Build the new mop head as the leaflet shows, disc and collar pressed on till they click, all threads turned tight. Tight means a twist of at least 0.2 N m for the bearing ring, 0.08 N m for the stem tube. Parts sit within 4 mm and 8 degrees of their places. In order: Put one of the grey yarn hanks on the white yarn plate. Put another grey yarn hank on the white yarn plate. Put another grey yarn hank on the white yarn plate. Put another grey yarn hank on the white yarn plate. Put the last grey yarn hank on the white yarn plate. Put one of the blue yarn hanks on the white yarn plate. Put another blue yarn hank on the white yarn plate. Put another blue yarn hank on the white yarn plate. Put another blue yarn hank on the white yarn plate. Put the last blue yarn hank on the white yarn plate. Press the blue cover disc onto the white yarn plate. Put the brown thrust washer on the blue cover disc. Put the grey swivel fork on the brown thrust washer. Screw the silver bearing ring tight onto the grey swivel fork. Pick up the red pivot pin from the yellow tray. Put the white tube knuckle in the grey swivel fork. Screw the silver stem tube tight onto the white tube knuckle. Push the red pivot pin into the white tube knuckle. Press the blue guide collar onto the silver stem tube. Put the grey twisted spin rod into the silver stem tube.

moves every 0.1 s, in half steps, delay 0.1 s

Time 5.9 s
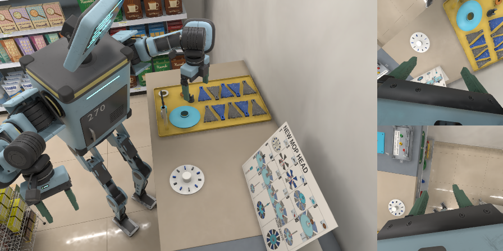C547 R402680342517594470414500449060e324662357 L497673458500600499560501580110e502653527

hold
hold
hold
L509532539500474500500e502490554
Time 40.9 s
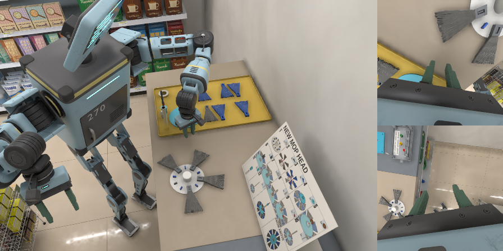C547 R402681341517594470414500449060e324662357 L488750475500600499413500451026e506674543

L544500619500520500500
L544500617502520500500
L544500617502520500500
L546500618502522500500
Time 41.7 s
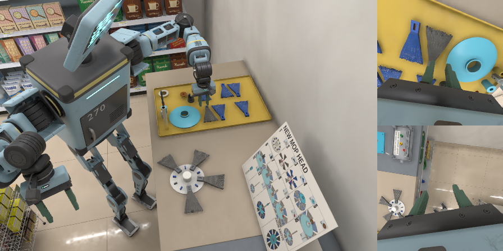C547 R402680341518594470414500449060e324662357 L506752527500600499402500479026e483678595

L516538535502510498500
L505512510500504498500
hold
hold
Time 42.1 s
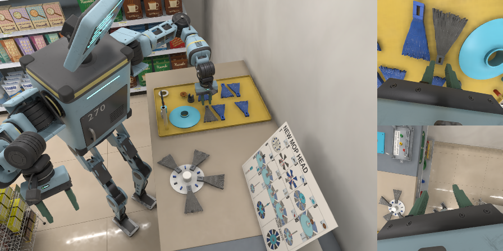C547 R402680341517594470414500449060e324662357 L509758534500600500401500485026e478680600

L503506492
L505514484
L505520488
L502524496
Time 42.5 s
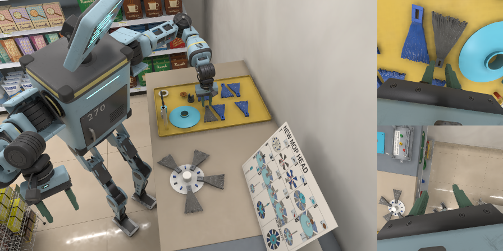C547 R402680341517594470414500449060e324662358 L510760532500600500401500485026e480680598

L500524500
L498522500
L500512500
L500504500500500500486
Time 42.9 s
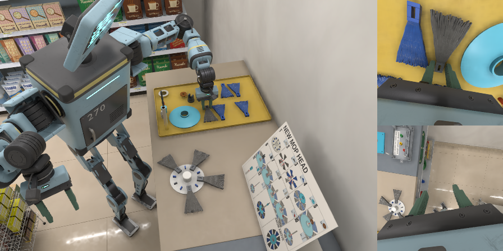C547 R402680341517594470414500449060e324662357 L510765532500600500401500485026e481680597

hold
hold
hold
L500494498500502500492
L497458490500506500500
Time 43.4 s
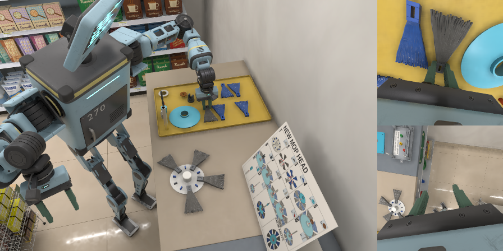C547 R402680341517594470414500449060e324662357 L510765532500600500401500485019e481680597

L492424475500514500500
L478430440500524500500
L467456403502534502500e559482438
L462480383502538502500e575478409
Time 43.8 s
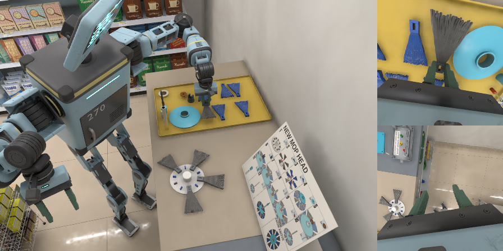C547 R402680341518594470414500449060e324662357 L507753525501600499400501496019e483679595

L461494379500536500500e574476389
L457502379500536500500
L457502379498536500500
L457502377498536500500
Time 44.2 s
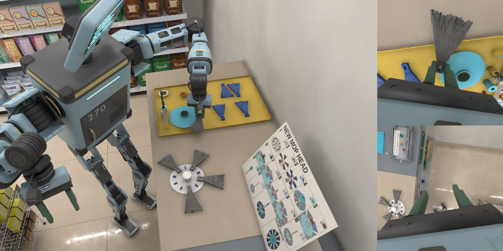C547 R402681341517594470414500449060e324662357 L499751499500600501403500524019e499674572

L457504377498536502500
L459502377498536502500e518496365
L459502379498534500500
L457502379498534500500
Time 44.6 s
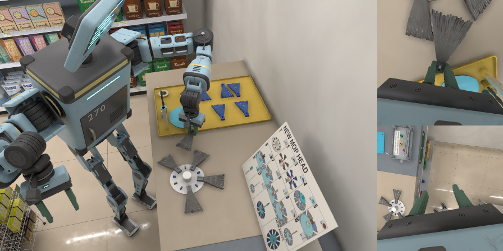C547 R402680341517594470414500449060e324662357 L490751472500600500413499549019e506674543

L457504379500536500500
L459502377500536500500
L459502379498536500500e465508379
L459502379498536500500e456508385
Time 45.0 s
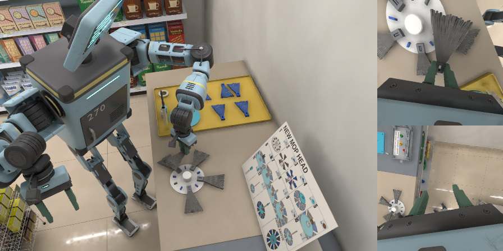C547 R402680341517594470414500449060e324662357 L481752445500600501429499571019e503676514

L458504383498534500500e448514392
L465518401498528500500
L475526426498522500500
L489520461
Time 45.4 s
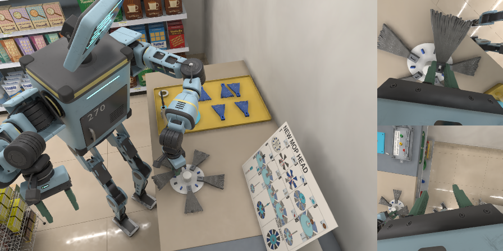C547 R402680341518594470414500449060e324662358 L472754420500600500449500586019e493679491

L499506488
hold
hold
hold
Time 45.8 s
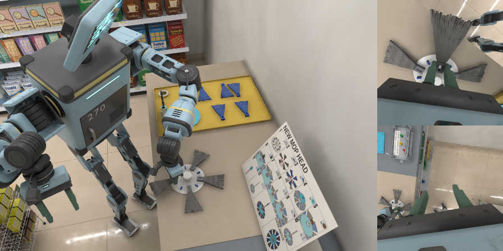C547 R402680341517594470414500449060e324662357 L471756415500600500453500588019e489681486

hold
L502514502500502500500
L504528504500504500500
L504532502
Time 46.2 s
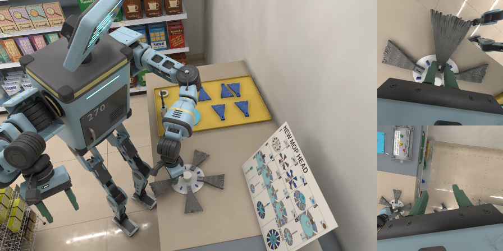C547 R402680341517594470414500449060e324662358 L471758415500600500454500589019e489682487

L502526500500502500500
L500524500
L500520500
L500512500
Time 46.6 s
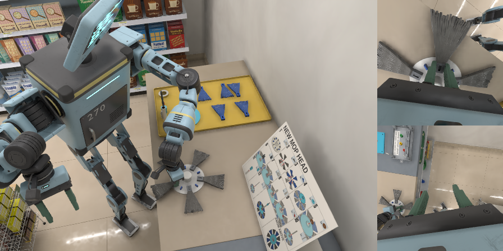C547 R402680341517594470414500449060e324662357 L471764415500600500455500589019e489685486

hold
hold
L500502500500500502510
L500502500500500502503
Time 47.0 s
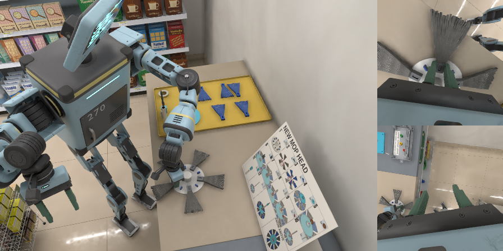C547 R402680341517594470414500449060e324662358 L471765415500600500455500589020e489686486

L498498500
L496494500
L500472504500498500500
L505436512500494500500
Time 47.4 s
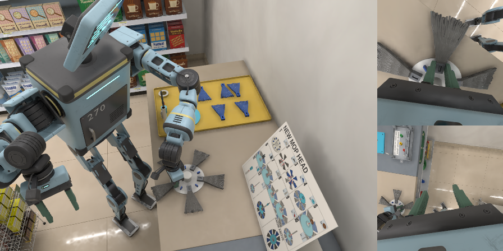C547 R402680341517594470414500449060e324662357 L471764415499600500455500589022e489686486

L517424539500486498500
L532446579500478498500
L542472607500476500504
L548488618500476502500e552476612
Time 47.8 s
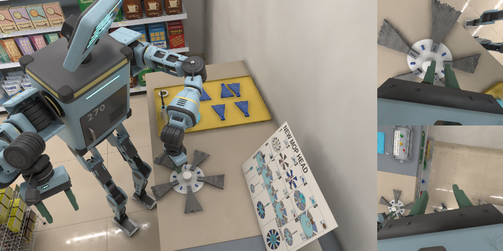C547 R402680341518594470414500449060e324662358 L476751427500600499444501583022e496678496

L548498618502474500500
L548502618502474500500
L548500618502476500500
L548500618500476500500
